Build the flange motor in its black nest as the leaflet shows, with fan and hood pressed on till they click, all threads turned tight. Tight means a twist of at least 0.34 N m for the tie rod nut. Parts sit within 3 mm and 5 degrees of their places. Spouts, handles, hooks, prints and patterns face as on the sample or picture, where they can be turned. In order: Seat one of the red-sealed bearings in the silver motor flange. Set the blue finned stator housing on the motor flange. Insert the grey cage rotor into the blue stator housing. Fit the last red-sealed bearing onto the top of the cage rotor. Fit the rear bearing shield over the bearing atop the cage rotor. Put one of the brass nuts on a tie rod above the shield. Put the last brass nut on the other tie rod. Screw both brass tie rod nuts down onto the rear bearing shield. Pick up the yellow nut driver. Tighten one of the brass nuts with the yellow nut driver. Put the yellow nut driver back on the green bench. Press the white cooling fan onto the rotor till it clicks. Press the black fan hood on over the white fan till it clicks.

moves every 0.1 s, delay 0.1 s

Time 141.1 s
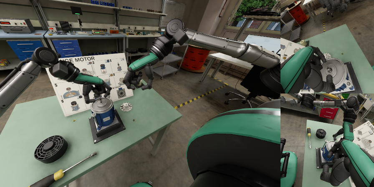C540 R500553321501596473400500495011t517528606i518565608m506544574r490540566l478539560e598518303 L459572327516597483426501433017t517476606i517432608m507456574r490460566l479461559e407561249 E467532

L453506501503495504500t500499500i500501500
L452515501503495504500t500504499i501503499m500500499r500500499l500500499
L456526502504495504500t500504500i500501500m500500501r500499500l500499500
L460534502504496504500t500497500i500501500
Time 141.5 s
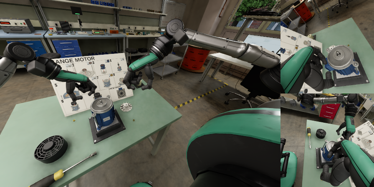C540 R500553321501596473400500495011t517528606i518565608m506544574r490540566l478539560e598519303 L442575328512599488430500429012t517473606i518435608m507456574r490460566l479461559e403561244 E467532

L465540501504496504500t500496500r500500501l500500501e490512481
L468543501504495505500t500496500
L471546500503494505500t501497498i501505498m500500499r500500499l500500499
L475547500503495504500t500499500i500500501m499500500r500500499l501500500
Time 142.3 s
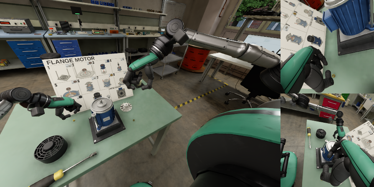C540 R500553321501596473400500495011t517528606i518565608m506544574r490540566l478539560e598519303 L415612330501600500441501419007t518469606i518438607m506456574r490460566l478461560e399574229 E467532

L495510500t500501500
L498503500500499501500m501500500
Ll500500499
L501499500
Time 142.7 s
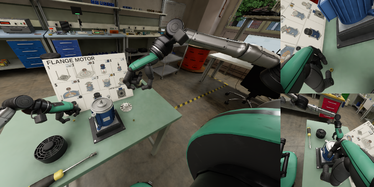C540 R500553321501596473400500495011t517528606i518565608m506544574r490540566l478539560e598518303 L413616330500600501442501418009t518470606i518436608m506456574r490460566l478461560e399575229 E467532

hold
hold
hold
L501500500
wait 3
L500503501500499500500
L499507501500497500500
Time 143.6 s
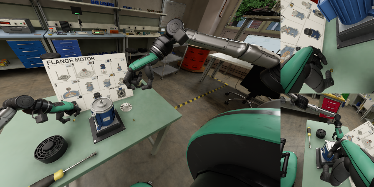C540 R500553321501596473400500495011t517528606i518565608m506544574r490540566l478539560e598518303 L413616331499600501442501418009t518470606i518436608m507456574r490460566l478461559e399575229 E467532

L499511501500495500500
L499512501500495500500
L500511501500496500500
L500509501
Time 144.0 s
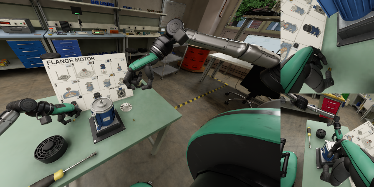C540 R500553321501596473400500495011t517528606i518565608m506544574r490540566l478539560e598518303 L413621331500600501448501415009t518470606i518436608m507456574r490460566l478461559e400577228 E467532

L500505500
hold
hold
hold
L500501500
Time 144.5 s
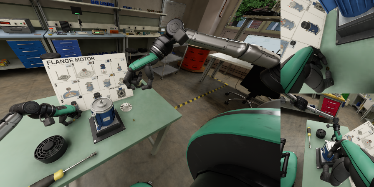C540 R500553321501596473400500495011t517528606i518565608m506544574r490540566l478539560e598518303 L413623331500600501449501414009t518470606i518436608m507456574r490460566l478461559e400577228 E467532

L500503500
L500505500
L500505500
L500499500
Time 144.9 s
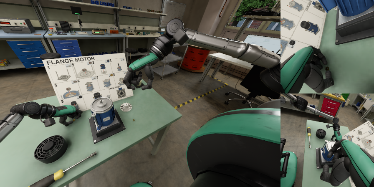C540 R500553321501596473400500495011t517528606i518565608m506544574r490540566l478539560e598519303 L413624332500600502449501414009t518470606i518436607m507456574r490460566l478461559e401578228 E467532

Li499500501
hold
hold
L500500499
hold
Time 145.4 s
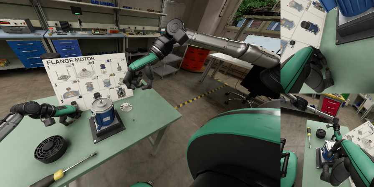C540 R500553321501596473400500495011t517528606i518565608m506544574r490540566l478539560e598518303 L413623331500600501449501414009t518470606i518436608m507456574r490460566l478461559e401578228 E467532

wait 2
L501501499t500496500i500504500
Lt500495500i501505500
hold
Li501504500
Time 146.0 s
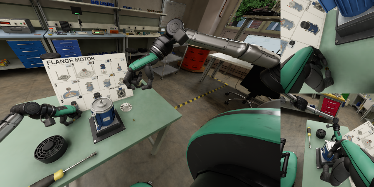C540 R500553321501596473400500495011t517528606i518565608m506544574r490540566l478539560e598519303 L413623331500600501449501414003t518467606i518440607m507456574r490460566l478461559e401578228 E467532

Li500504500
Lt500499500i500504500
Lt500498500i500504501
Lt500501500i500500501r500500499
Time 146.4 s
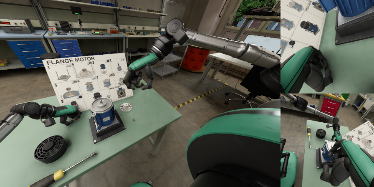C540 R500553321501596473400500495011t517528606i518565608m506544574r490540566l478539560e598519303 L413623331500600501449501414000t518465606i519444607m507456574r490460566l478461559e401578228 E467532

Lt500498499i500502499m500500498r500500498l501500499
Lt500498498m500500497r500500497l501500497
Lt501496498i501504498m500500497r500500497
Lm500500497r500500497
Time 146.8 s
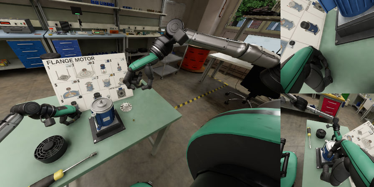C540 R500553321501596473400500495011t517528606i518565608m506544574r490540566l478539560e598518303 L413623331500600501449501414000t517465606i519444607m507456572r490460564l479461557e401578228 E467532

Lm500500497r500500497l500500498
Lm500500497r500500497l500500498
Lm500500497r500500497l500499498
L500499500
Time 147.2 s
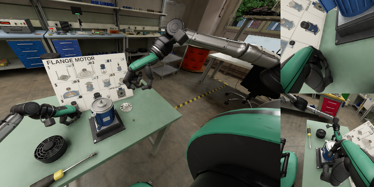C540 R500553321501596473400500495011t517528606i518565608m506544574r490540566l478539560e598518303 L413623331500600501449501414000t518465606i519444607m507456568r490460561l479461555e401578228 E467532

L500495500m500500497r500499498l500499498
L501490500
L502485499
L505482498m500499499r499499499l500499499
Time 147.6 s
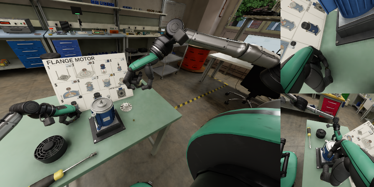C540 R500553321501596473400500495011t517528606i518565608m506544574r490540566l478539560e598518303 L414621331500600501449501414000t518465606i519444608m507456565r490459558l478459553e400577228 E467532

L510474496
L516466493
L520459491500499500500
L523456491
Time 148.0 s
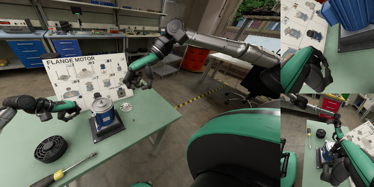C540 R500553321501596473400500495011t517528606i518565608m506544574r490540566l478539560e598518303 L419609329499600502449501414000t518465606i519444608m507455564r490458558l478459552e398575226 E467532

L524455490
L526456489
L528459488
L531461487
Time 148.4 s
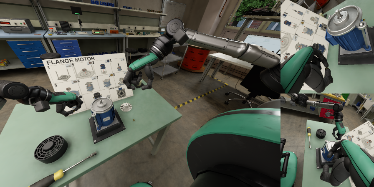C540 R500553321501596473400500495011t517528606i518565608m506544574r490540566l478539560e598518303 L429590324499600502450501414000t518465606i519444608m507455564r490458558l478459552e396571228 E467532

L534464486500499500500
L537470485
L540480484
L540490484499500499500
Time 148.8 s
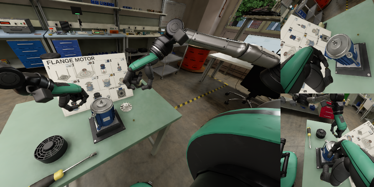C540 R500553321501596473400500495011t517528606i518565608m506544574r490540566l478539560e598518303 L444576318499600502451502413000t518465606i519444608m507455564r490458558l478459552e397568232 E467532

L531499486
L521506490
L511511495
L504512499
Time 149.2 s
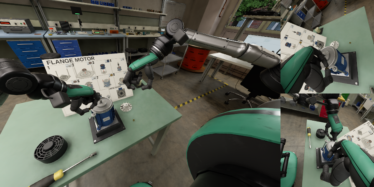C540 R500553321501596473400500495011t517528606i518565608m506544574r490540566l478539560e598518303 L456577312500600502451501413000t518465606i519444608m507455564r490458558l478459552e399570233 E467532

hold
hold
hold
hold
hold
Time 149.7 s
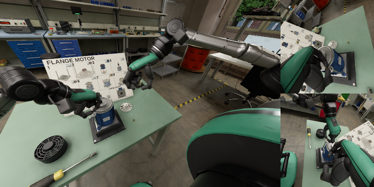C540 R500553321501596473400500495011t517528606i518565608m506544574r490540566l478539560e598518303 L456579312500600501451501413000t518465606i519444608m507455564r490458558l478459552e399571232 E467532

hold
L499500500
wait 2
L501501500
L501502500
L502502500
L502502500
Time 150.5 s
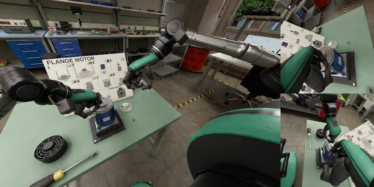C540 R500553321501596473400500495011t517528606i518565608m506544574r490540566l478539560e598519303 L456580312500600501451501413000t518465606i519444608m507455564r490458558l478459552e399572232 E467532

hold
hold
hold
L500501500e497497499
L500503500e498498498
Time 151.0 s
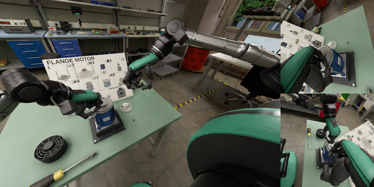C540 R500553321501596473400500495011t517528606i518565608m506544574r490540566l478539560e598519303 L457580312500600501451501413000t518465606i519444608m507455564r490458558l478459552e399571232 E467532

L499504500
L500504500
Lt499497499
hold
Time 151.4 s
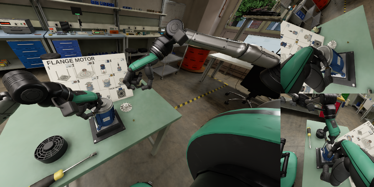C540 R500553321501596473400500495011t517528606i518565608m506544574r490540566l478539560e598519303 L456581313500600502451501413000t518465606i519444607m507455564r490458558l478459552e398572232 E467532

hold
R499507502501502500500t500501499i500499499
R499517504502504499500t500504499i500496499m500500498r500500498l500500498
R499530507504508499500t500501500i500499500m500500499r499500500l501500500
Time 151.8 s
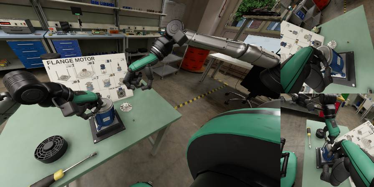C540 R500555321501596474400500497010t517529606i518565607m506544574r490540566l478539560e599520303 L456582313500600502451501413000t518465606i519444607m507455564r490458558l478459552e398572232 E467532

R498541509505511499500t500503499i500497499m500500499r500500499l501500499
R497548511506513499500t500499501i500501501m500500501r500500501l500500501
R497551512507514498500
R497552512507514498500
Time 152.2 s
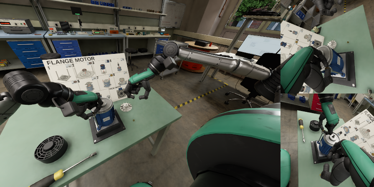C540 R499571325499598479401502511007t517531606i518563607m506543573r490540565l479539559e601527302 L456582313500600502451501413000t518465606i519444607m507455564r490458558l478459552e398572232 E467532

R497553512507514499500
R497554513508515499500e496498504
R497553513508515498500e489483511
R498550513507514498500
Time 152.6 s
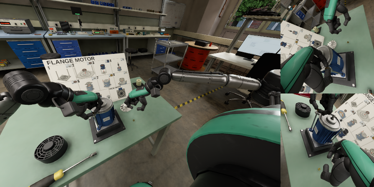C540 R498596331498600490406502534009t517530607i518564608m506543574r490540566l478539559e599528304 L456581313500600502451501413000t517465606i519444607m507455564r490458558l478459552e398572232 E467532

R497546511507512499500
R497535507505509499500
R498523504504506500500
R499511503
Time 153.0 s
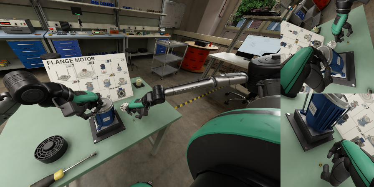C540 R497613335500600498412501548009t517530607i518564608m506543574r490540566l478539559e592525311 L457582313500600502451501413000t517465606i519444607m507455564r490458558l478459552e398572231 E467532

hold
hold
hold
R500507500
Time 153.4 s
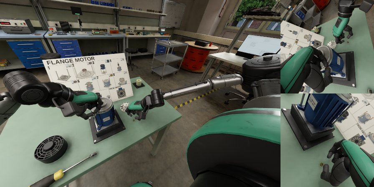C540 R497615336499600500413500549009t517530607i518564608m506543574r490540566l478539559e591525311 L457582313500600502451501413000t517465606i519444607m507455564r490458558l478459552e398572231 E467532

R499514500
R499516500
R499513500
R500508500500501500500
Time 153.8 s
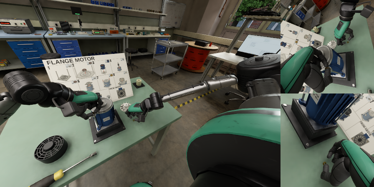C540 R496621336499600499413500549009t517530607i518564608m506543574r490540566l478539559e589527314 L457582313500600502451501413000t517465606i519444607m507455564r490458558l478459552e398572231 E467532

hold
hold
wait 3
R500502500 Lt501497500i500504498
R500503500
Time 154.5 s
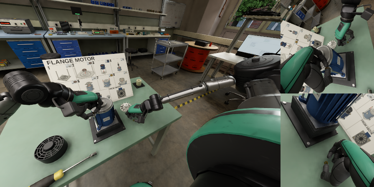C540 R497622336499600499413500550009t517530607i518564608m506543574r490540566l478539559e589527314 L457582313500600502451501413000t517465606i519444607m507455564r490458558l478459552e398572231 E467532

R500504500
R499504500
R499505500
R500504500
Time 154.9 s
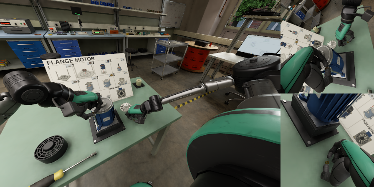C540 R496623336499600499413500550009t517530607i518564608m506543574r490540566l478539559e588528315 L457582313500600502451501413000t518465606i519444607m507455564r490458558l478459552e398572231 E467532

R500499500 L500500500
hold
R500500500
hold
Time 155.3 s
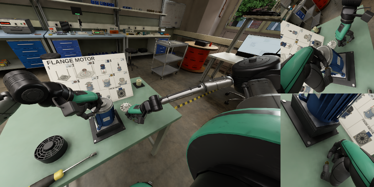C540 R496623336499600499413500550009t517530607i518564608m506543574r490540566l478539559e588528314 L457581313500600501451501413000t518465606i519445607m507455564r490458558l478459552e398572232 E467532

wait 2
R501500499t500504500i500496500
Rt500505500i500495500
Ri500495500
Ri501495500
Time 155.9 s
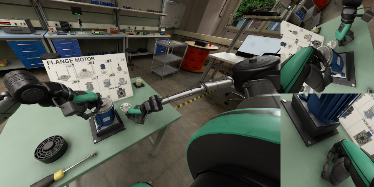C540 R497623336499600499413500550003t517533607i518560608m506543574r490540566l478539559e588528314 L457582313500600501451501413000t518465607i519444607m507455564r490458558l478459552e398572232 E467532

Rt500501500i501495500
Rt500501500i501495500
Rt500502500i500495500
R500501500t500500499i500499499
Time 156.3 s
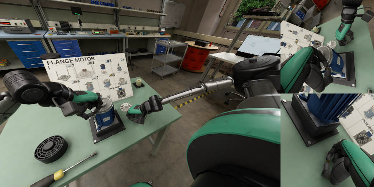C540 R497623336499600499413500550000t517535607i519556608m506543574r490540566l478539559e588528314 L457582313500600501451501413000t518465607i519444607m507455564r490458558l478459552e398572232 E467532

Rt500502497i500497497m500500497r500500497l501500498
Rt501503497
Rt501505498i501496498m500500497r500500497l501500497
Ri501496499m500500497r500500497
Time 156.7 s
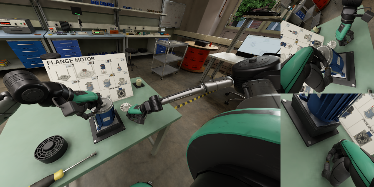C540 R497623336499600499413500550000t518535606i519555607m506544571r490540564l479539558e588528314 L457582313500600501451501413000t518465607i519444607m507455564r490458558l478459552e398572232 E467532

Rt500504499m500500497r500500497l500500498
Rm500500497r500500497l500500498
hold
R500499500t500504498m500500497r500501498l500501498
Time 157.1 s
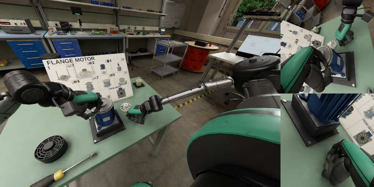C540 R497623336499600499413500550000t518535606i519555608m506544568r490540560l479540555e588528314 L457582313500600501451501413000t518465607i519444607m507455564r490458558l478459552e398572232 E467532

R500495500
R500490500500499500500
R499485500500498500500m500501498r500501499l500501498
R499480500500496500500m500501499
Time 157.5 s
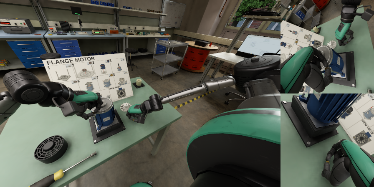C540 R497621336499600499413500549000t517535606i519555608m506544565r490541559l478541553e589526313 L457581313500600501451501413000t518465607i519444607m507455564r490458558l478459552e398571232 E467532

R500471500500491500500t501502499i500497499m500501500l501500500
R500462500500487500500m500500502r500501501e502470490
R499455501500484500500m500499503l500499502e507477487
R496453502499482499500t500503499i500497498r500500502e510490489
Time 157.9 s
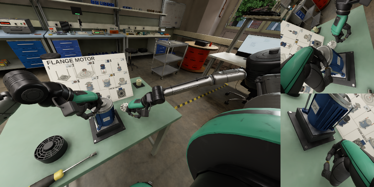C540 R497610336499600500408500539000t518535606i519555608m506545565r490542558l479541553e591519310 L457582313500600501451501413000t518465607i519445607m507455564r490458558l478459552e398572232 E467532

R490455502499481500500t500504499i501496498l500500501e503497496
R483458503499480500500r499500500
R476462504500481500500t500505498m500501499
R469466506500481500500r500500499l500500499
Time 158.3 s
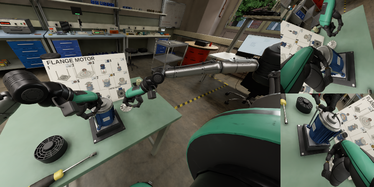C540 R492589337500600500400500510000t518535607i519555608m506544567r490542560l479540554e589514310 L457581313500600501451501413000t518465607i519445607m507455564r490458558l478459552e398571232 E467532

R462470507499481500500i500496497r500500499
R458475508499482500500i500495497m500500499r500500498
R456481509500482501500r500501498l500501499
R458488508500483501500m500500499
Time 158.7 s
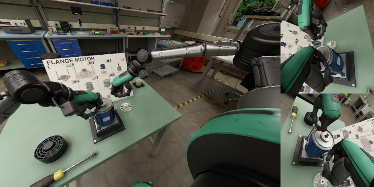C540 R475577340501600499402501483000t517535607i519555608m506544566r490542558l478540553e571508318 L457581313500600501451501413000t518465607i519445607m507455564r490458558l478459552e399571232 E467532

R466497506500487501500m500500499
R477505504500492501500
R489510503500496501500
R497512501
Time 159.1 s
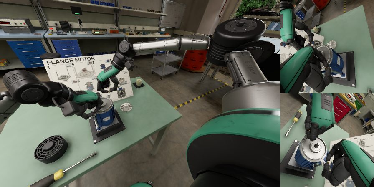C540 R463576342500600499406500466000t517535607i519555608m507544565r490543558l478541552e559510323 L457581313500600501451501413000t518465607i519445607m507455564r490458558l478459552e399571232 E467532

Rt501503498i501496498
R500502500i501497498m500500501r500499501l501499501
Rm500500502r500499502
R500500500t500504498l501499502
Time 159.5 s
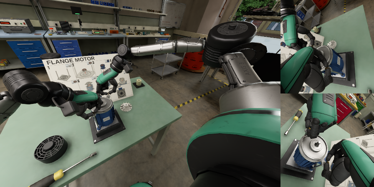C540 R462579343500600499406500465000t518534607i519555608m506544565r490542558l478541553e559511323 L457581313500600501451501413000t518465607i519445607m507455564r490458558l478459552e398571232 E467532

Rm500500502
R500502499
R500503499 Lt499497499
R500504499
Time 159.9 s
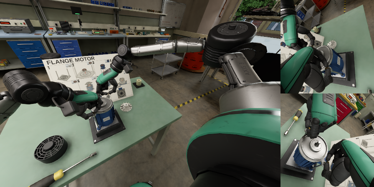C540 R462579343500600499406500466000t518534607i519555608m506544567r490542560l479540554e559511323 L457581313500600501451501413000t518465607i519445607m507455564r490458558l478459552e398571232 E467532

R500503499
R500504500
R500504500
hold
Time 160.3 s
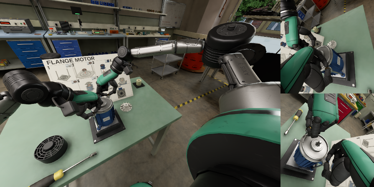C540 R462581342500600499406499466000t517534607i519555608m506544568r490542560l479540554e559512323 L457581313500600501451501413000t517465607i519445607m507455564r490458558l478459552e398571232 E467532

Rr500500501
Ri500496498
Rm500500499r500500499
Rt501506498i501494497l500501499 L499500500t500495497i501505497r500499499
R499501501500499500500t501508497i501492496m500500497r500501497l500501498 L498499499500499500500t500494497i501506497
R499501502500498500500 L498498498i501507496m500500499l500500499
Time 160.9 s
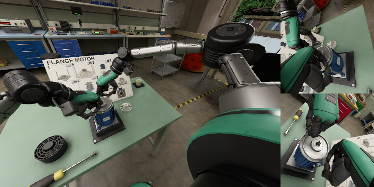C540 R462581342500600499406499465000t517534606i519555608m507544566r490542559l478541553e558512323 L456581313500600501451501413000t517464606i519444607m507455564r490458557l478459552e398571232 E467532

R500501502501500500500m500500497r500501498l500501498 Lr500499499
R500501502501502500500m500501498r499501498 L498498499500501500500
R500501502500502500500 L498498499500502500500
R500501502500508500500 L498498499500508500500
